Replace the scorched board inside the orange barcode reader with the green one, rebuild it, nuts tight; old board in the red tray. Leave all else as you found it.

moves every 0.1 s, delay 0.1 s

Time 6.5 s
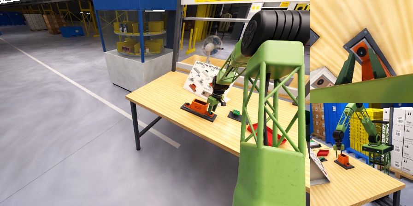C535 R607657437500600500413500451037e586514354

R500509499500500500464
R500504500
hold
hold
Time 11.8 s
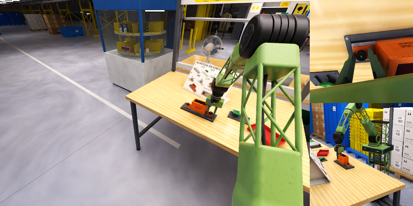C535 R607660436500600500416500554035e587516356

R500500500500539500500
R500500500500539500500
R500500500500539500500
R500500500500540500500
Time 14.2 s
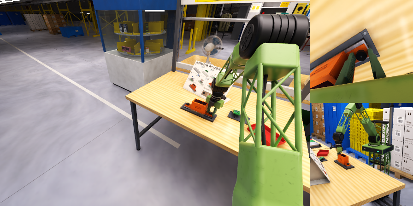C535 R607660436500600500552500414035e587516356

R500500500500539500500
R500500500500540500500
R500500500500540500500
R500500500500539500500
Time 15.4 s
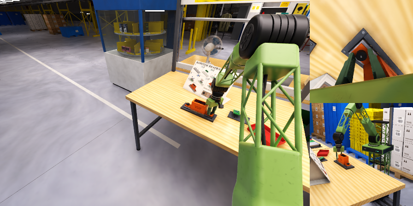C535 R607660436500600500405500468035e587516356

hold
hold
hold
R500500500500495500500
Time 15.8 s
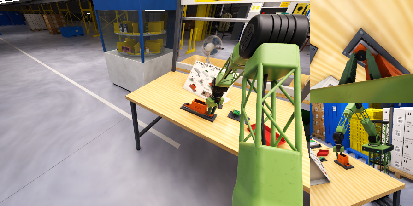C535 R607660436500600500404500473025e587516356

R500500500500480500500
R500500500500466500500
R500500500500461500500
R500500500500461500500
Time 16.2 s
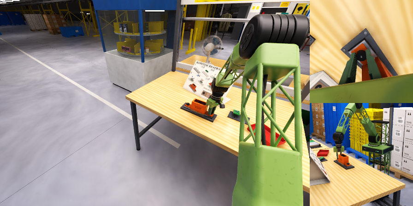C535 R607660436500600500415500447025e587516356

R500500500500461500500
R500500500500461500500
R500500500500460500500
R500500500500460500500
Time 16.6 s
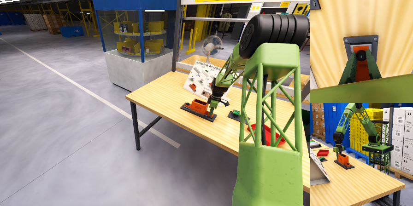C535 R607660436500600500460500408025e587516356

R500500500500461500500
R500500500500461500500
R500500500500460500500
R500500500500460500500
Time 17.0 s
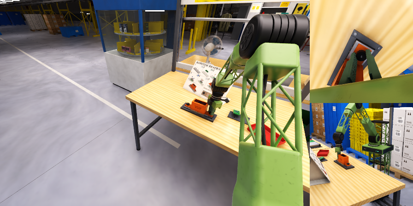C535 R607660436500600500519500402025e587516356

R500500500500461500500
R500500500499461500500
R500500500499460500500
R500500500500460500500
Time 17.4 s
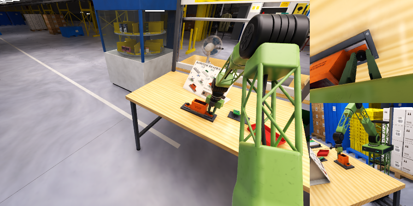C535 R607660437500600500572500430025e587516356

R500500499500461500500
R500500499499461500500
R500500499499461500500
R500500500500460500500
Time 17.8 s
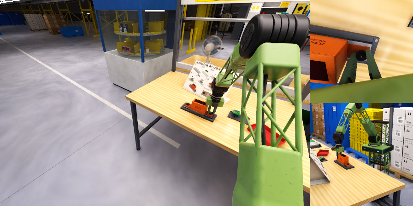C535 R607660436500600500599500484025e587516356

R500500500500460500500
R500500500500461500500
R500500500500461500500
R500500500500460500500
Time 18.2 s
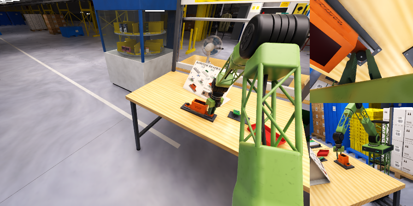C535 R607660437500600500591500543025e587516356

R500500500500460500500
R500500500500461500500
R500500500500461500500
R500500500500460500500
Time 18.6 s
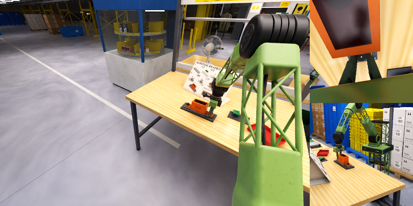C535 R607660436500600500550500586025e587516356

R500500500500460500500
R500500500500461500500
R500500500500461500500
R500500500500460500500
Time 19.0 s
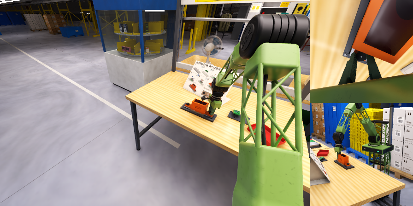C535 R606660436500600500492500600025e587516356

R500500500500460500500
R500500500500461500500
R500500500500461500500
R500500500500462500500
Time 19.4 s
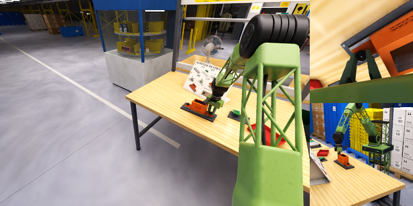C535 R607660436500600500437500577025e587516356

R500500500500474500500
hold
hold
R500500500500500500510
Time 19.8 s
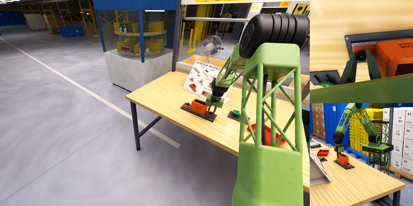C535 R607660436500600500413500548025e587516356

hold
hold
hold
R500500500500501500500
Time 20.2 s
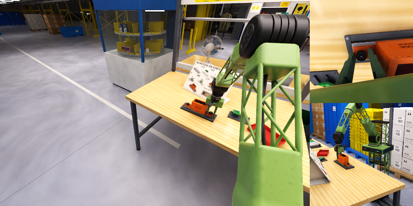C535 R607660436500600500412500548035e587516356

R500500500500513500500
R500500500500529500500
R500500500500538500500
R500500500500540500500
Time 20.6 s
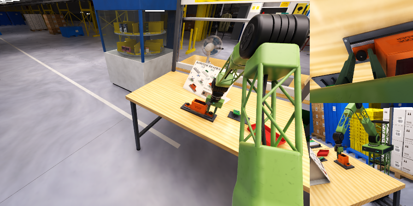C535 R607660436500600500425500566035e587516356

R500500500500539500500
R500500500500539500500
R500500500500539500500
R500500500500539500500
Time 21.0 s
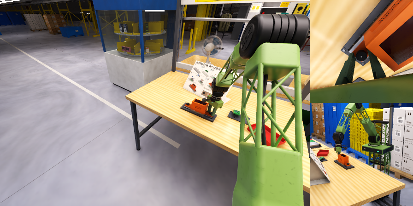C535 R607660436500600500476500597035e587516356

R500500500500540500500
R500500500500540500500
R500500500500539500500
R500500500500539500500
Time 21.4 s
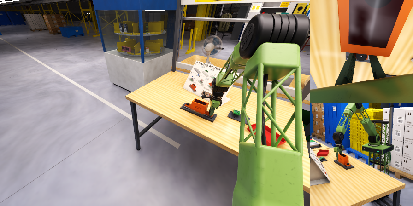C535 R607660436500600500536500593035e587516356

R500500500499539500500
R500500500499539500500
R500500500500540500500
R500499500500540500500
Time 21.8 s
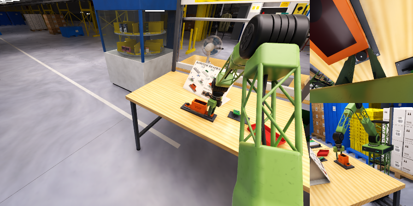C535 R607660436500600499582500557035e587516356

R500500500500539500500
R500501500500539500500
R500500500500540500500
R500499500500540500500
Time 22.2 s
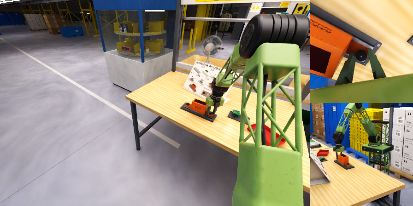C535 R607660436500600500600500500035e587516356

R500500500500539500500
R500500500500539500500
R500500500500539500500
R500500500500539500500
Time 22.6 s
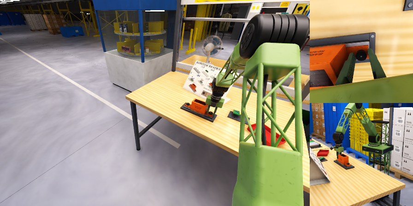C535 R607660436500600500582500443035e587516356

R500500500500540500500
R500500500500540500500
R500500500500539500500
R500500500500539500500
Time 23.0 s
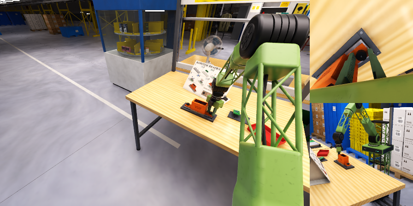C535 R607660436500600500535500406035e587516356

R500500500500539500500
R500500500500539500500
R500500500500540500500
R500500500500540500500
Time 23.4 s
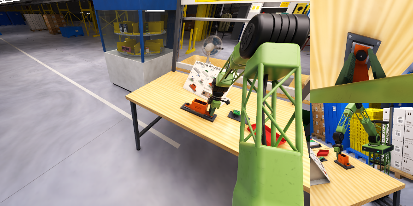C535 R607660436500600500476500403035e587516356

R500500500500539500500
R500500500500539500500
R500500500500539500500
R500500500500539500500
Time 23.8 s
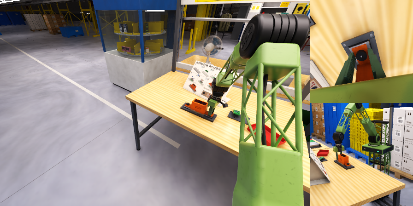C535 R607660436500600500425500434035e587516356

R500500500500532500465
R500500500500516500500
hold
hold
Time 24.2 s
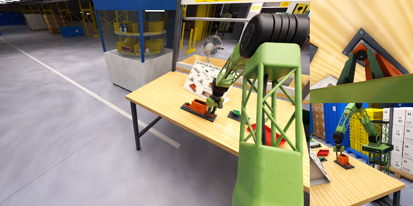C535 R607660436500600500404500472026e587515356

hold
hold
R500500500500493500500
R500500500500477500500
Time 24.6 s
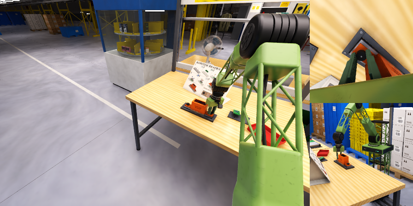C535 R607660436500600500404500472025e587515356

R500500500500465500500
R500500500500461500500
R500500500500460500500
R500500500500460500500
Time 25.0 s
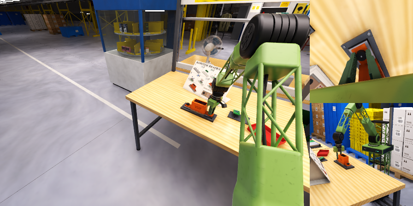C535 R607660436500600500426500433025e587516356

R500500500500461500500
R500500500500461500500
R500500500500461500500
R500500500500460500500
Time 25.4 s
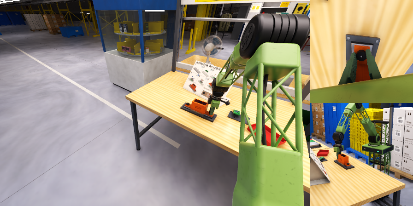C535 R607660436500600500477500403025e587516356

R500500500500460500500
R500500500500461500500
R500500500500461500500
R500500500500460500500
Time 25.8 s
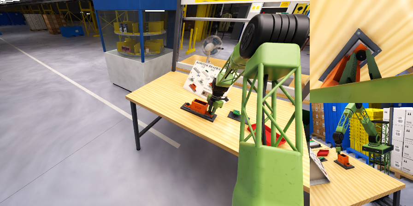C535 R607660436500600500537500407025e587516356

R500500500500460500500
R500500500500461500500
R500500500500461500500
R500500500500460500500
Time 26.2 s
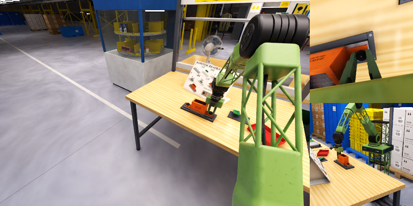C535 R607660436500600500583500444025e587516356

R500500500500460500500
R500500500500461500500
R500500500500461500500
R500500500500460500500
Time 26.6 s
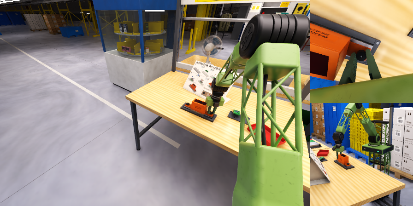C535 R607660437500600500600500502025e587516356

R500500500500460500500
R500500500500461500500
R500500500500461500500
R500500500500461500500
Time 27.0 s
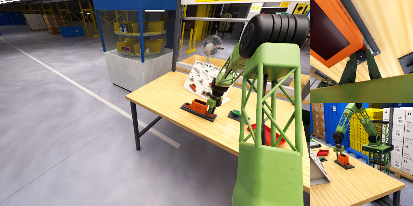C535 R607660437500600500581500558025e587516356

R500500500500460500500
R500500500500460500500
R500500500500461500500
R500500500500461500500
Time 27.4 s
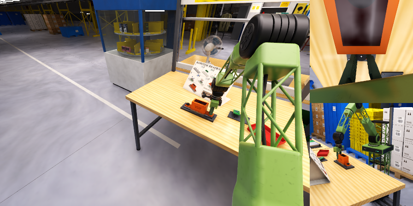C535 R607659436500600500533500594025e587516356

R500500500500460500500
R500500500500460500500
R500500500500461500500
R500500500500461500500
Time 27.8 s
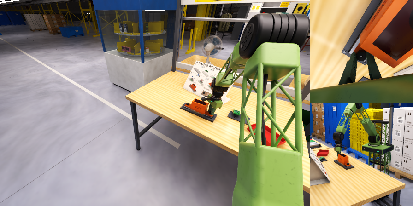C535 R607659436500600500474500597025e587515356

R500500500500460500500
R500500500500461500500
R500500500500464500500
R500500500500477500500
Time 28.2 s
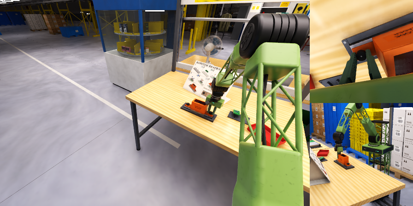C535 R607659436500600500424500565025e587515356

hold
hold
hold
R500500500500500500510
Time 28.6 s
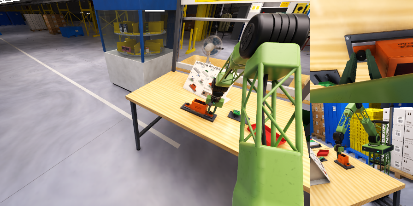C535 R607659436500600500412500548025e587515356

hold
hold
hold
R500500500500509500500
